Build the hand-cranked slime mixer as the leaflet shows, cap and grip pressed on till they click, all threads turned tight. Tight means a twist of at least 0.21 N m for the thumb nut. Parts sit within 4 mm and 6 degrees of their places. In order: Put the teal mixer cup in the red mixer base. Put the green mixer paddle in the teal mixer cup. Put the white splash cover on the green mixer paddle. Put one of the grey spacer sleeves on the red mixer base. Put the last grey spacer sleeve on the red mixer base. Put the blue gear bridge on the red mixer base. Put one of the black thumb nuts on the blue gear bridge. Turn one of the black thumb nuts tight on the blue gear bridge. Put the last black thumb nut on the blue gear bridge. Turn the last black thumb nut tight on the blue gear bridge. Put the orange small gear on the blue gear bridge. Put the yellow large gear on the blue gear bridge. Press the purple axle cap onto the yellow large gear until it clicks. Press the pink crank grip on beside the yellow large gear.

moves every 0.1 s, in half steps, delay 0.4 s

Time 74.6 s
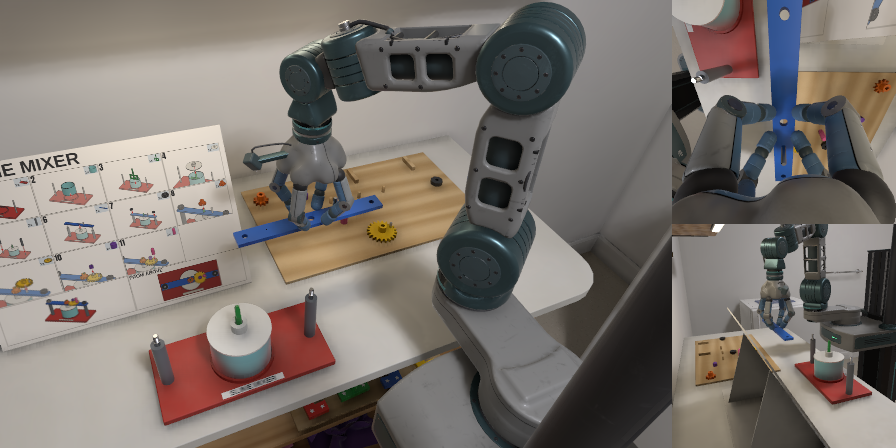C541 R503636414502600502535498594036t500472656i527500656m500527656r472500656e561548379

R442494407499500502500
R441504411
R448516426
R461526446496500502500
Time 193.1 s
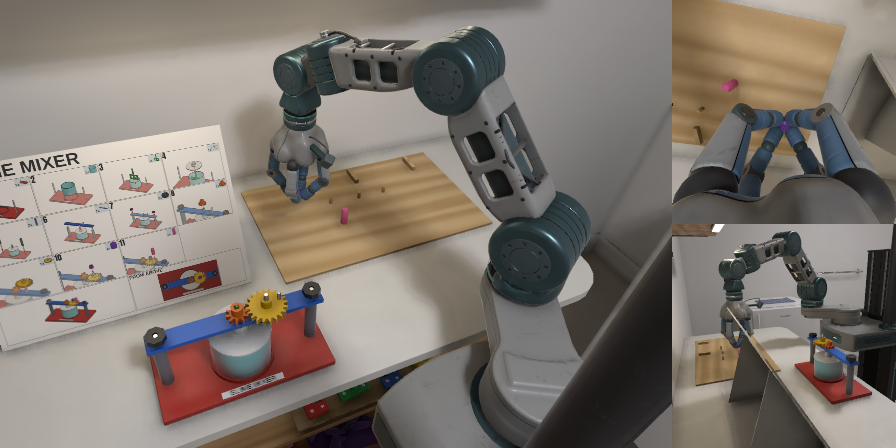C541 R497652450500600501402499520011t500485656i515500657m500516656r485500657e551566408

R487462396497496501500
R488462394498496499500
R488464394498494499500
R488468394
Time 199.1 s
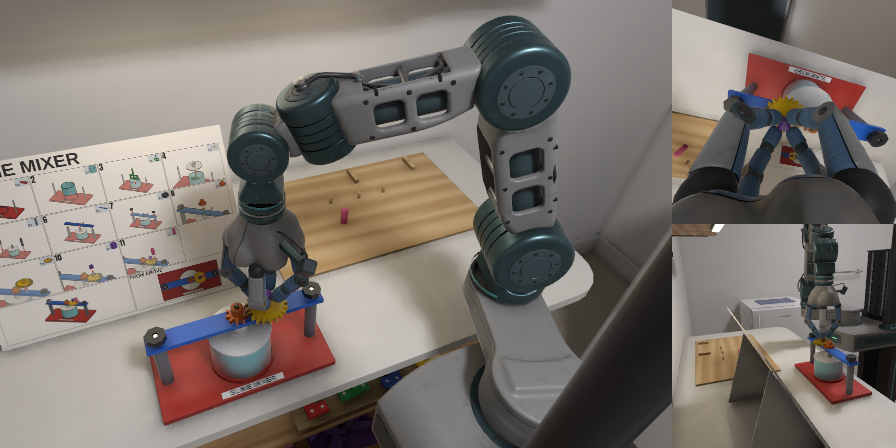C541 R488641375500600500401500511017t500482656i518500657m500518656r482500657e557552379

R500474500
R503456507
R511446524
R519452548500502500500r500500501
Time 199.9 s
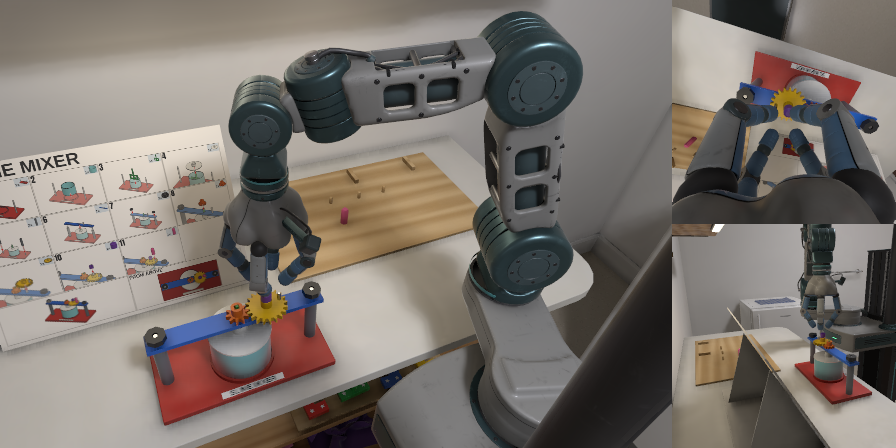C541 R490632378500600500401500511029t500476657i524500658m500524657r476500657e560551380

R543528602501504498500
R541530601501506498500
R540534603
R541536601502504501500
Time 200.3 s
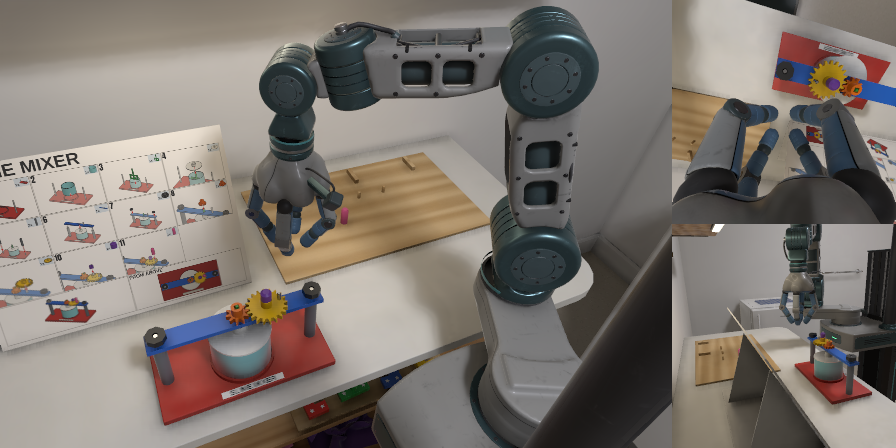C541 R498631398499600499401499514029t500476657i524500658m500524657r476500658e566551384

R540536600502506501500
R539538597
R539542597502504501500
R539546595502506501500
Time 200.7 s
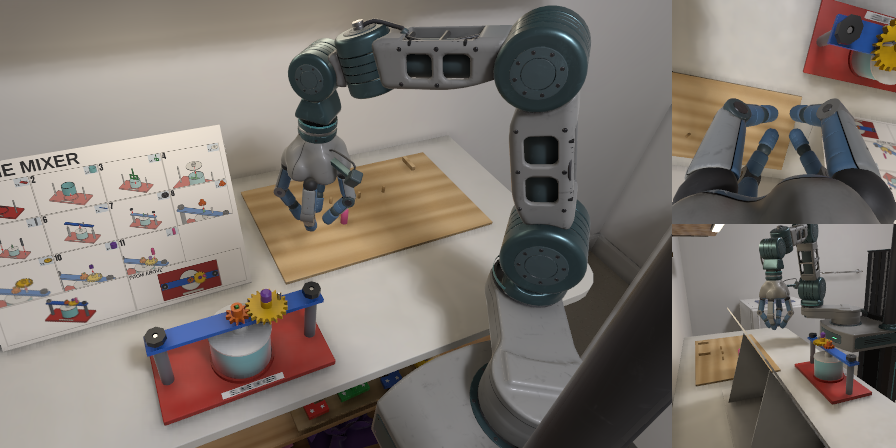C541 R506638420500600499401500517029t500476657i524500658m500524657r476500658e568552389

R538550592
R532554583503504499500
R525554564e493534543
R518550543
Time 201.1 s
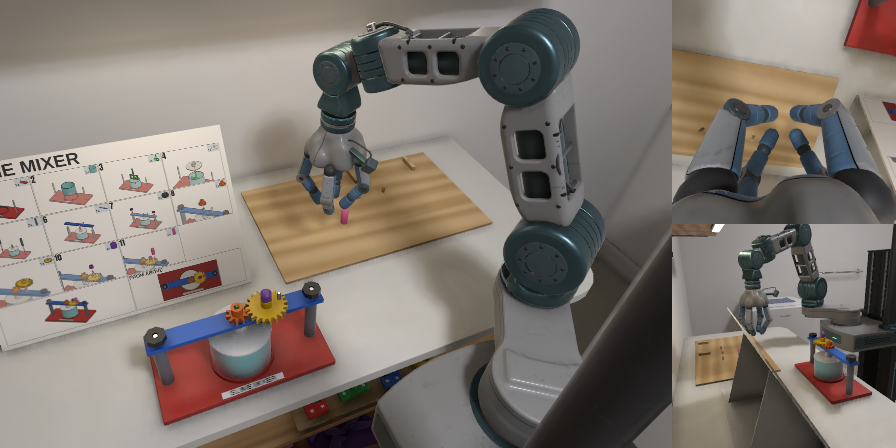C541 R515647441499600499402500521029t500476657i524500658m500524657r476500658e568555397

R510540521502502501500
R502526508
R499512502
hold
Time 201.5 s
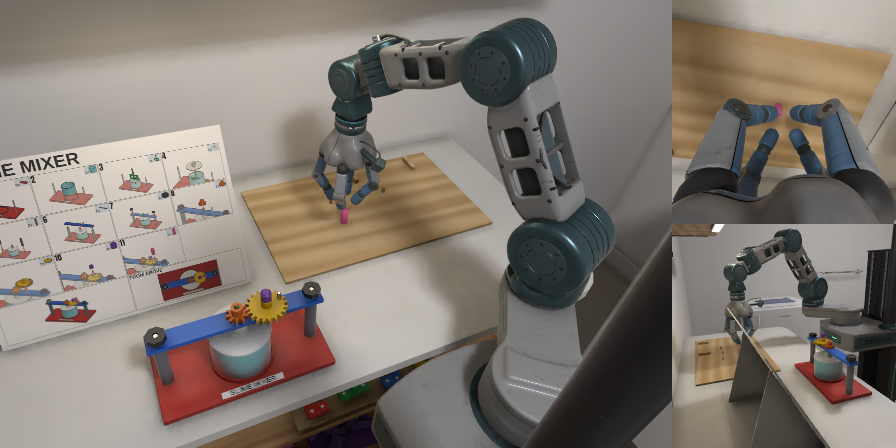C541 R521658456500600499403500523029t500476657i524500658m500524657r476500658e566561408

hold
hold
hold
R501512498
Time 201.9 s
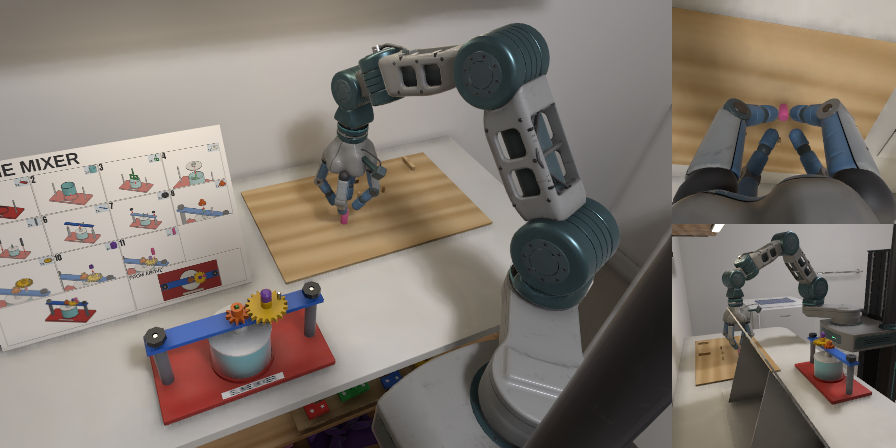C541 R522663458500600500403500524029t500476657i524500658m500524657r476500658e565564411

R501524498
R501526498
R500520500
R500510500
hold
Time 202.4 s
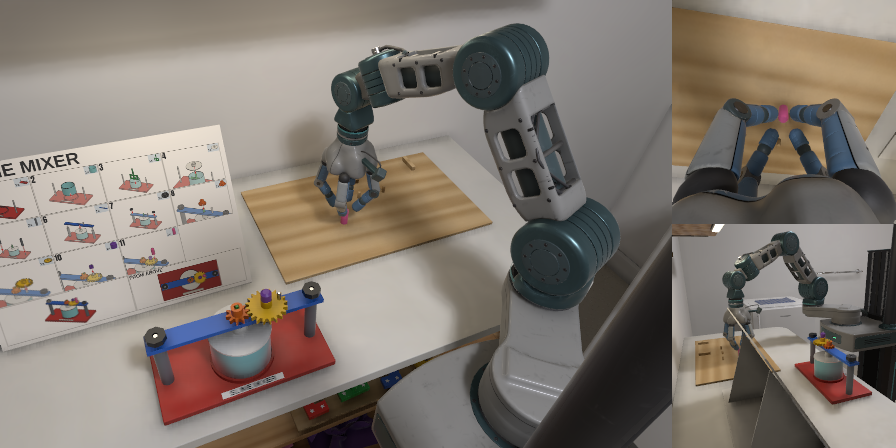C541 R522664458500600500403500524029t500476657i524500658m500524657r476500658e565564411

hold
Rt500506500i494500500m500495500r506500500
Rt500510500i490500500m500490500
Rt500505500i495500500m500495500r506500500
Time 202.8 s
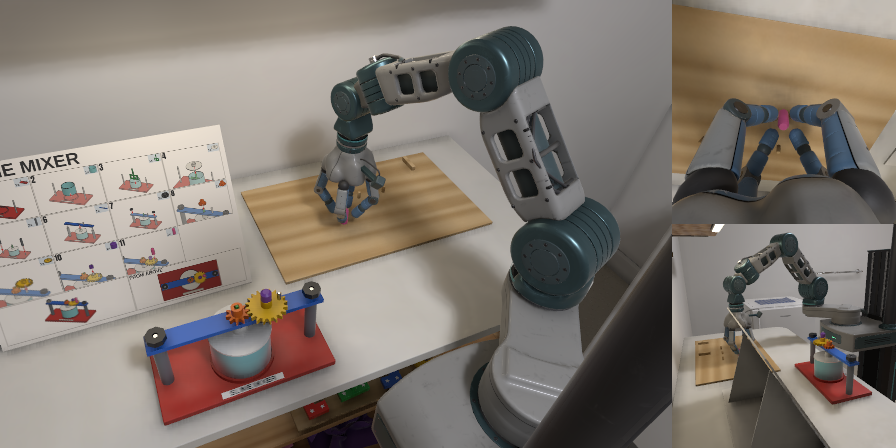C541 R522668458500600500403500524029t500476657i524500658m500524657r476500658e564566412

Rt500505500i494500500m500495500r506500500
Rt500503499i495500498m500496498r505500498
Rt500508496i488500494m500488494r512500494
Rt500512493i483500490m500482490r518500489
Rt500510494i485500491m500484491r516500491
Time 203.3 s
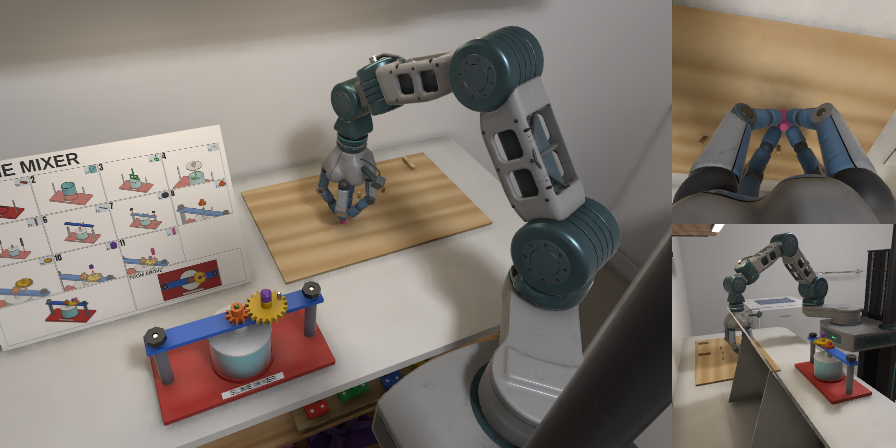C541 R522668458500600500403500524015t500483658i517500658m500517657r482500658e564566412

Rt500506497i490500495m500489495r510500495
Rt500507497i489500494m500488494r511500494
Rr512500494
hold
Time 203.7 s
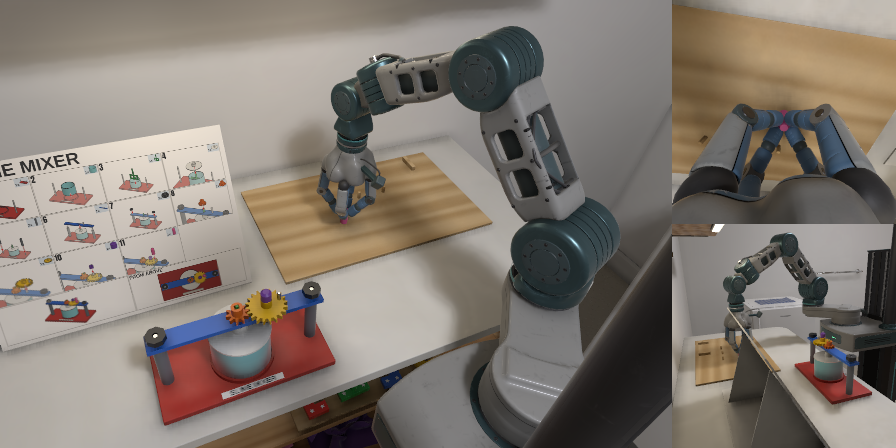C541 R522668458500600500403500524010t500486657i514500657m500515657r485500657e564566412

R499488497
R498468492
R490448472
R480434446
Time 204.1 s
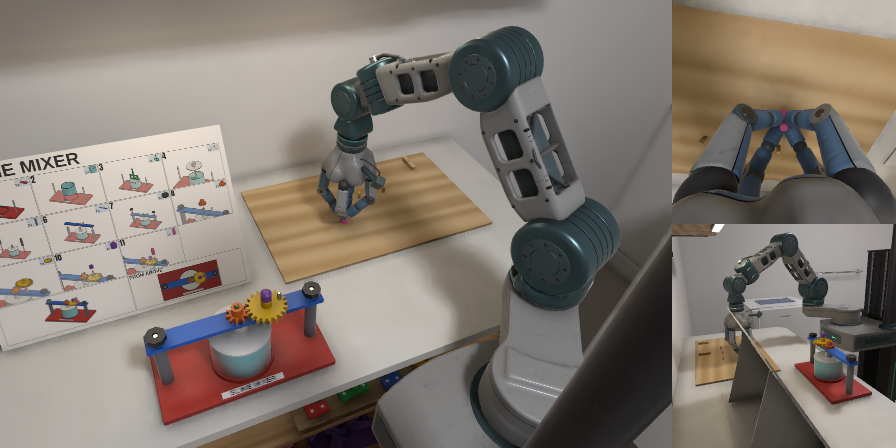C541 R522668458500600500403500524011t500485657i514500657m500515657r485500657e564566412

R473430425t500508496i488500493m500487493r513500493
R467434412498498499500t500509495i486500492m500485492r515500492
R464440405t500511494i484500491m500483491r517500491
R464444402i483500491m500482490r518500490
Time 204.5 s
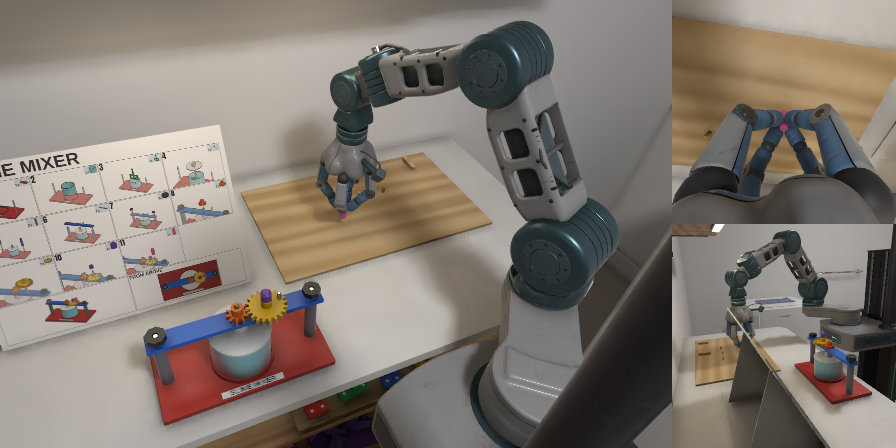C541 R521660454499600500403499524011t500485657i514500657m500515657r485500657e566563409

R465448400
R463452399498498499500
R461454398
R461454398
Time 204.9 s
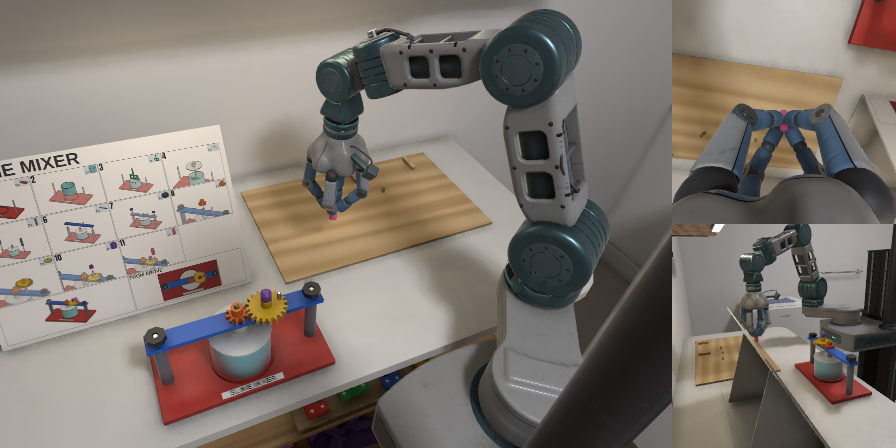C541 R514647435499600500403499523010t500486656i514500656m500515657r485500657e569555397

R463456397499498502500
R463460397
R462468394
R461476395
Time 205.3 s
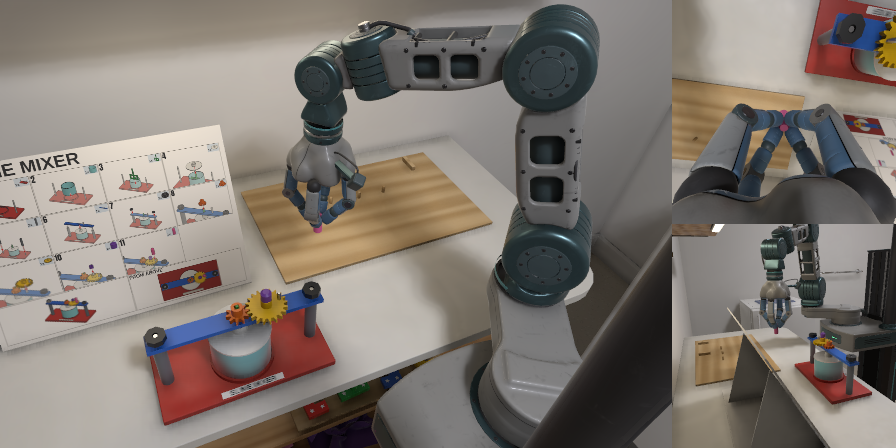C541 R506636414500600501403499522010t500486656i514500657m500515657r485500657e570551388

R464492405498498499500
R471514424
R481528449
R492532476
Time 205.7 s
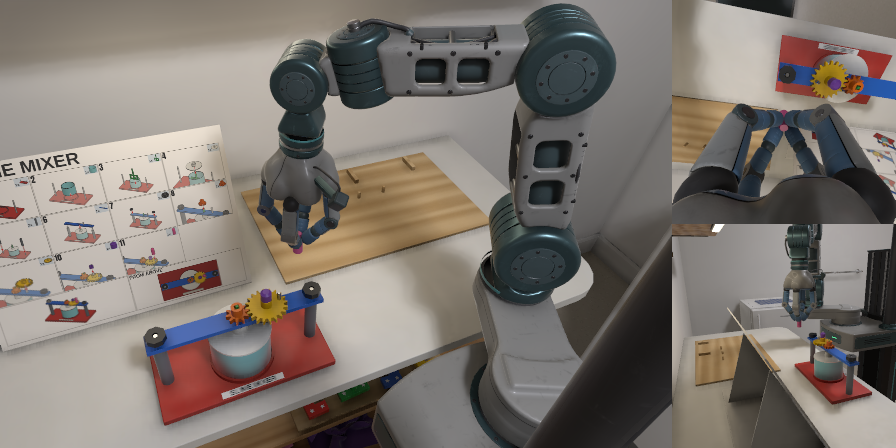C541 R498628392499600501402499521010t500486656i514500657m500515657r485500657e570550383

R500524493
Rt500507496i489500494m500488493r512500493
hold
hold
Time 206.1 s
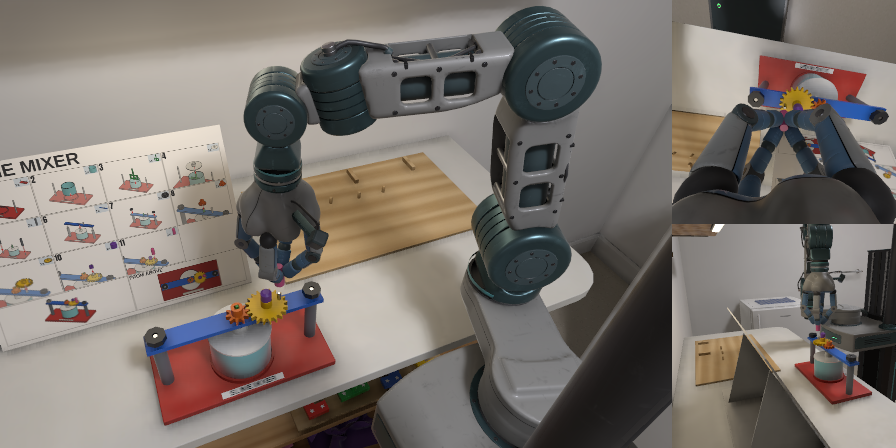C541 R493632378500600500402499521010t500486656i514500657m500515657r485500657e564550380

Rr512500494
hold
hold
R499502502
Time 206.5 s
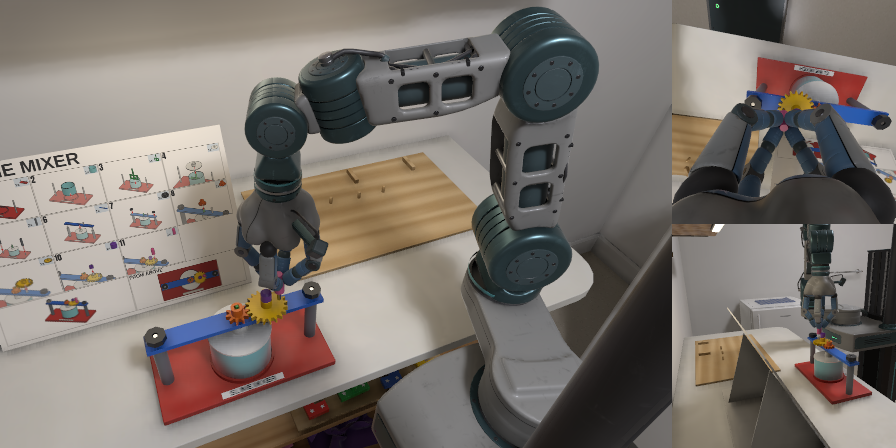C541 R493634378499600500402499521011t500485656i514500657m500515656r485500657e563550380

R499504502
R499506502
R500508500
R500510500
R500510500
R500510500
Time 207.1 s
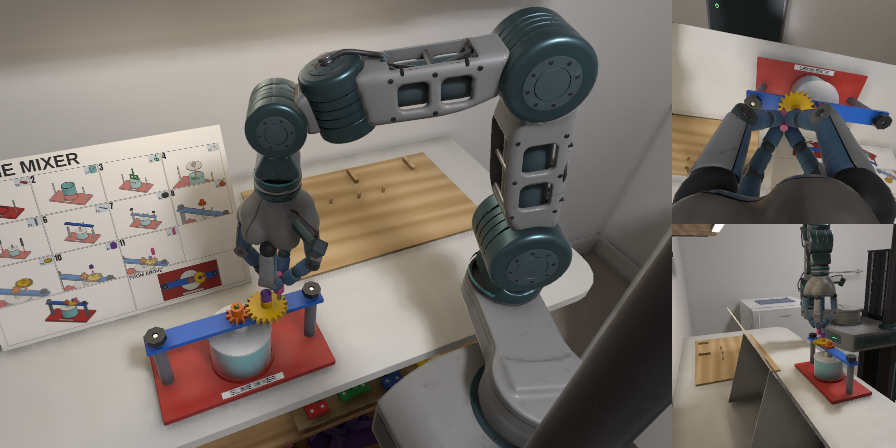C541 R493634378499600500402499521011t500485656i514500657m500515656r485500657e563550380

R500510500
R500510500
R500510500
R500508500
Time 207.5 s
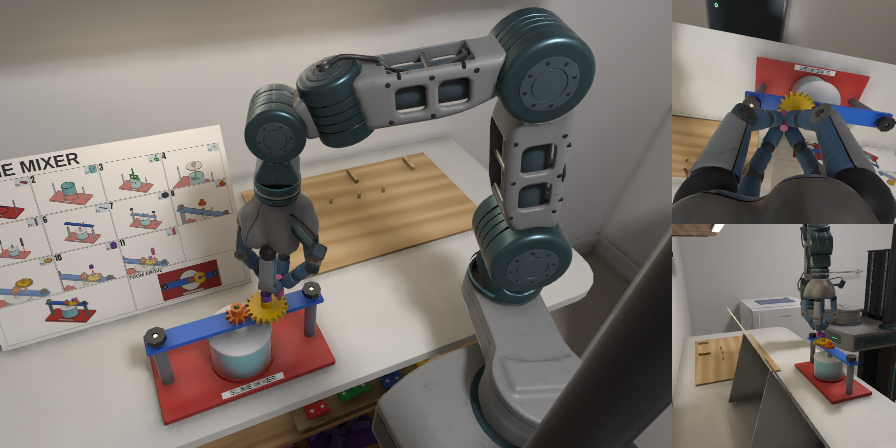C541 R493636378499600500402499521011t500485656i514500657m500515656r485500657e562550380

hold
hold
R500502500t500509495i486500492m499485492r514500492
R500504500t500513493i480500488m499479488r521500488
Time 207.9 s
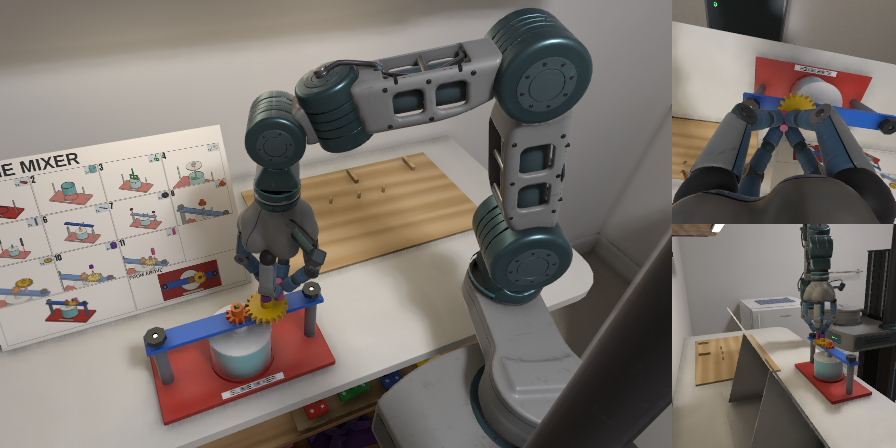C541 R493638378499600500402499521011t500485656i514500657m500515656r485500657e562550380

R500508500t500515492i478500486m499477486r523500486
R502510501t500517491i475500484m499474484r526500484
R502514501t500519489i472500481m499471480r529500481
R500516500t500519488i471500480m499470479r530500480
R500520500m499470479
R500522500m499470480
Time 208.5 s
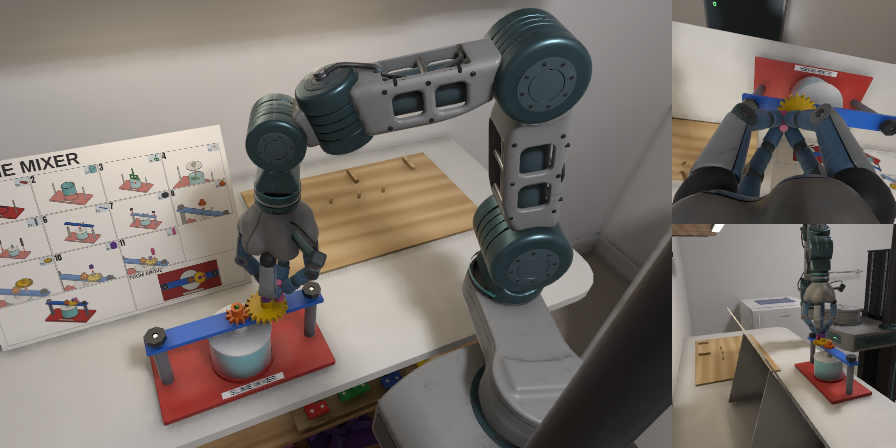C541 R493639378499600500402499521010t500486656i514500656m500515656r485500656e562550380

R499500502r530500479
hold
hold
R500502500
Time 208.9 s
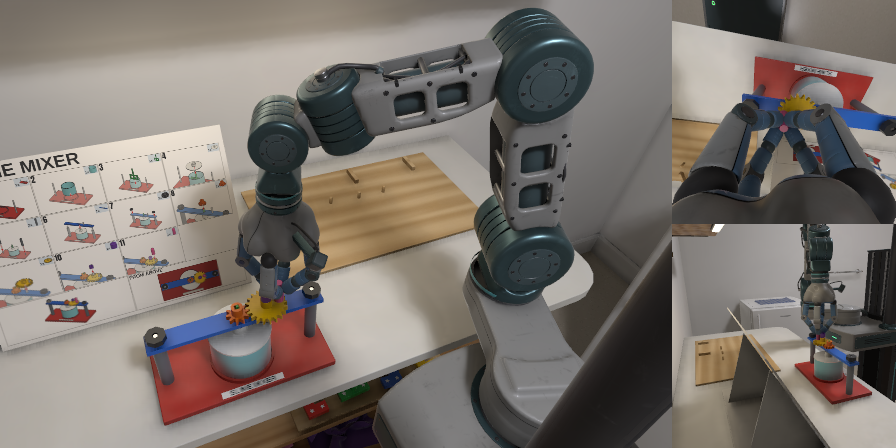C541 R493639378498600500402498521009t500486656i513500656m500514656r485500656e562550380

hold
hold
R500498500
R500494500
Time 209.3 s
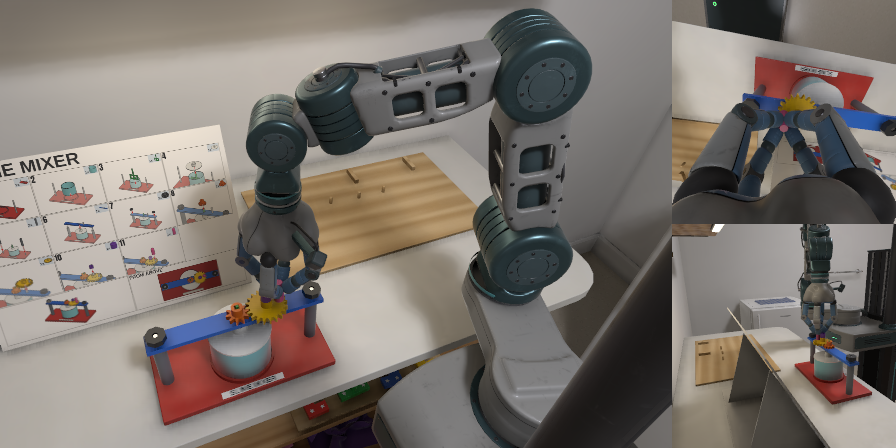C541 R493639378499600500402499521009t500486656i513500656m500514656r485500656e562550380

R500494500t500517490i473500482m500473482r527500482
Rt500514492i478500486m500477486r523500486
Rt500516491i474500484m500474484r526500484
Rt500519489i472500481m500471481r529500481
Rt500520488i470500479m500470479r530500479
R500500500
hold
